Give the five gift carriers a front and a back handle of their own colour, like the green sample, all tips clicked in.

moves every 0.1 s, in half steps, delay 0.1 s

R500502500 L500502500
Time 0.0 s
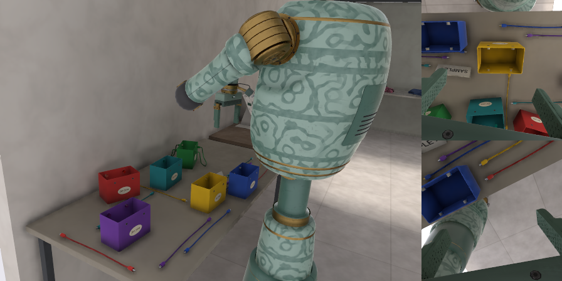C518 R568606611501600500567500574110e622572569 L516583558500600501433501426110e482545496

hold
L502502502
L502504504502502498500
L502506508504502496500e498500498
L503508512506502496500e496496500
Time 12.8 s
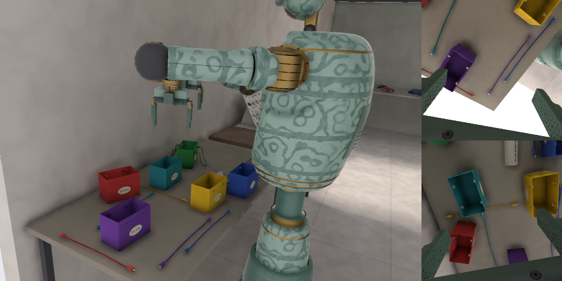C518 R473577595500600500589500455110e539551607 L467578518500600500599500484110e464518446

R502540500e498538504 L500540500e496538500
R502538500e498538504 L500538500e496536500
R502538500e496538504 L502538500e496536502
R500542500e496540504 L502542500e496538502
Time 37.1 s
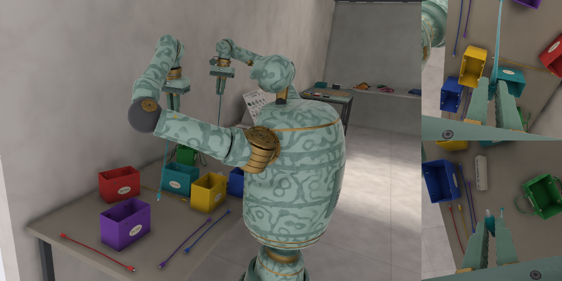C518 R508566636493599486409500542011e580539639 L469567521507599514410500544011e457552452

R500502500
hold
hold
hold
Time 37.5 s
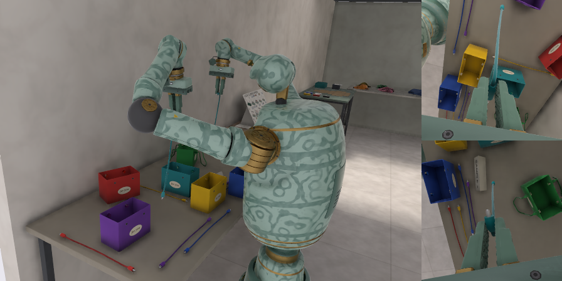C518 R508566636493599486409499542011e579539639 L470567521507599514409500542011e457552453

hold
hold
hold
hold
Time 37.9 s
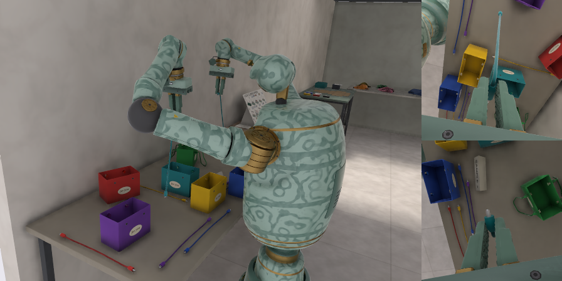C518 R508566636493599486409499542011e579539639 L470567521506599514409500542011e457552453

hold
hold
hold
hold
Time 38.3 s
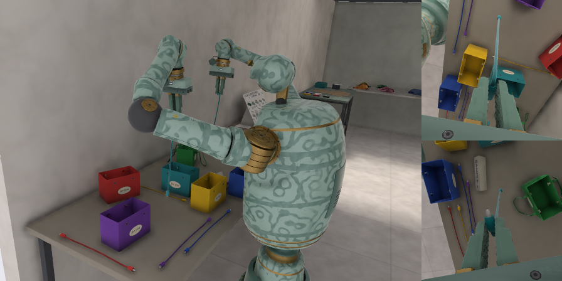C518 R508566636493599486409499542011e579539639 L470567521506599514409500542011e457552453

hold
hold
hold
hold
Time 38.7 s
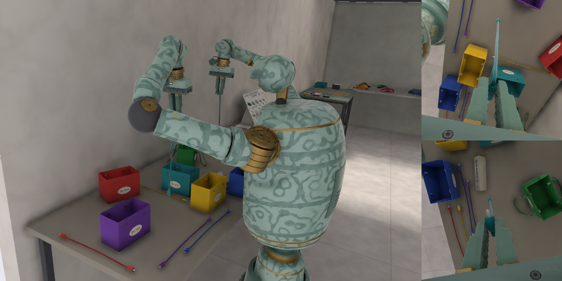C518 R508566636493599486409499542011e579539639 L470567521506599514409500542011e457552453

hold
hold
hold
hold
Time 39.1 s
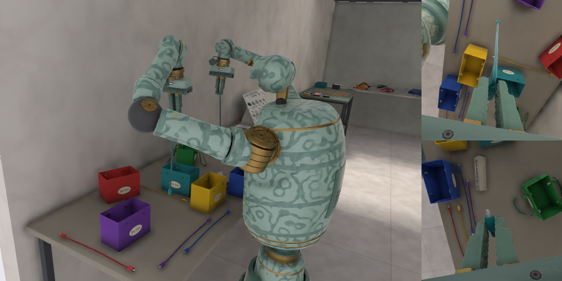C518 R508566636493599486409499542011e579539639 L470567521506599514409500542011e457552453

hold
hold
hold
hold
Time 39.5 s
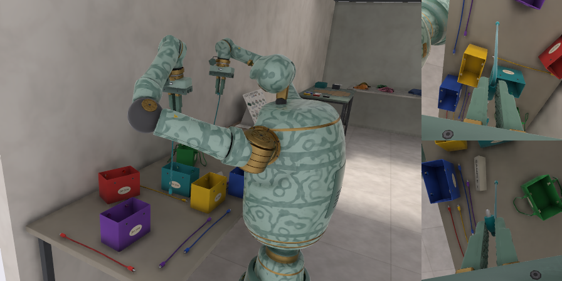C518 R508566636493599486409499542011e579539639 L470567521506599514409500542011e457552453

hold
hold
hold
hold
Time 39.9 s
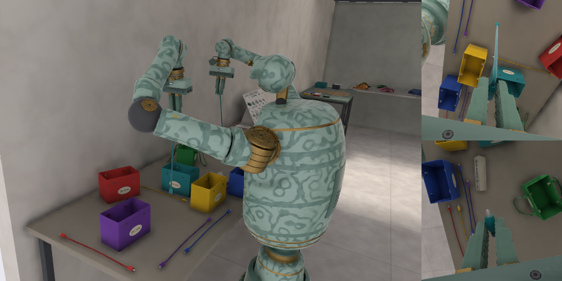C518 R508566636493599486409499542011e579539639 L470567521506599514409500542011e457552453

hold
hold
hold
hold
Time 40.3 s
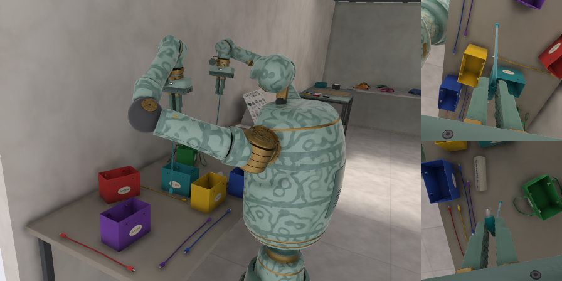C518 R508566636493599486409499542011e579539639 L470567521506599514409500542011e457552453

hold
hold
hold
hold
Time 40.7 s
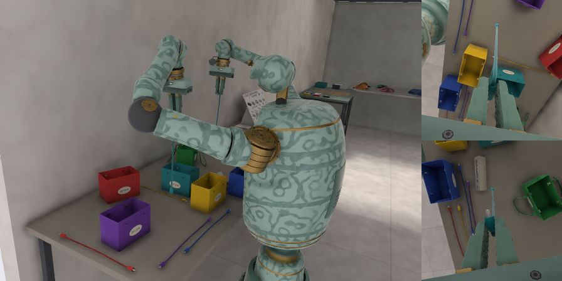C518 R508566636493599486409499542011e579539639 L470567521506599514409500542011e457552453

hold
hold
hold
hold
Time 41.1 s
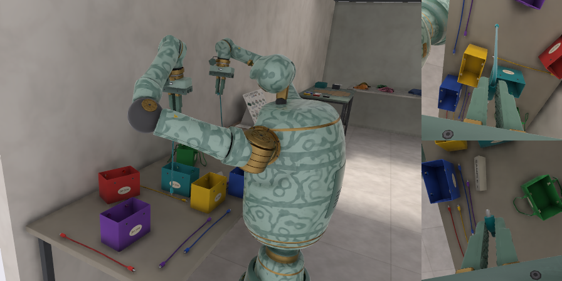C518 R508566636493599486409499542011e579539639 L470567521506599514409500542011e457552453

hold
hold
hold
hold
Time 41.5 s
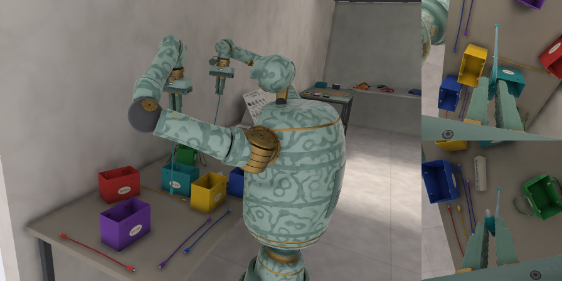C518 R508566636493599486409499542011e579539639 L470567521506599514409500542011e457552453

hold
hold
hold
hold
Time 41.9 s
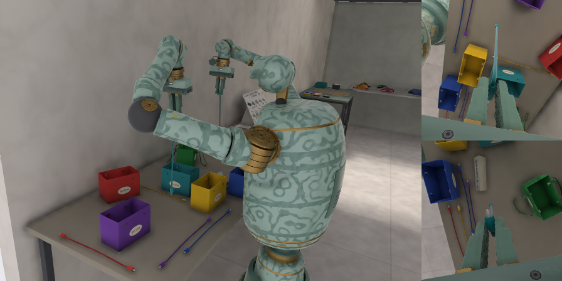C518 R508566636493599486409499542011e579539639 L470567521506599514409500542011e457552453

hold
hold
hold
hold
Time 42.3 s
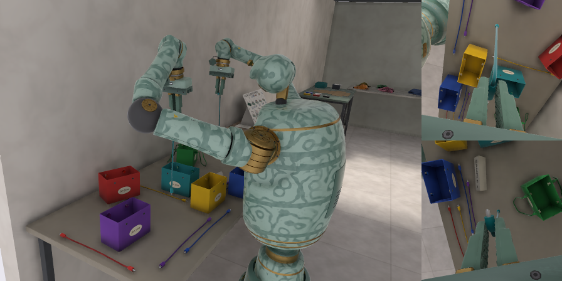C518 R508566636493599486409499542011e579539639 L470567521506599514409500542011e457552453

hold
hold
hold
hold
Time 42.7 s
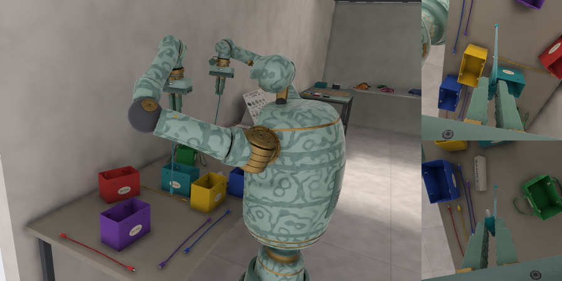C518 R508566636493599486409499542011e579539639 L470567521506599514409500542011e457552453

hold
hold
hold
hold
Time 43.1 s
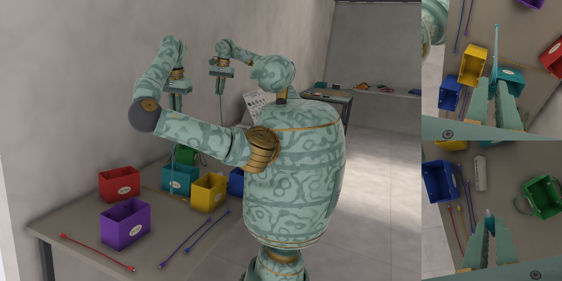C518 R508566636493599486409499542011e579539639 L470567521506599514409500542011e457552453

hold
hold
hold
hold
